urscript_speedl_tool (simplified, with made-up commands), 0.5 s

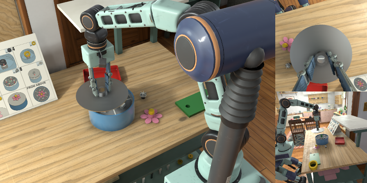R -140 736 893, 0 100 0, -85 -1 -52, 38. Camera 932, -1 64 76, 100 1 0

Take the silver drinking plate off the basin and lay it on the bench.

speedl(in_tool([0.129, 0.165, 0.087, 0.00, 0.00, 0.00]), a=5)
rq_move(202)
